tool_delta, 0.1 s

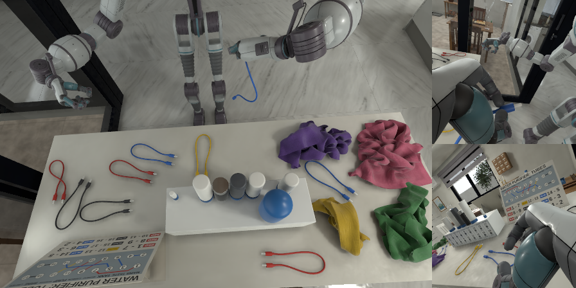R -592 785 605, 90 43 -3, 6 -18 -98, 12, tips 24 35 133, 26 81 135, 8 54 93. L 72 584 645, -17 71 68, 97 1 23, 0, tips 24 -50 133, 26 -78 135, 9 -56 79. Base. Camera 970, -5 90 43, 100 5 0

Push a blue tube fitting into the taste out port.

R499502501500500500500t500499500i500500500m500500500 L498499499500500500500t503482489i503517491m500500499 B502500500
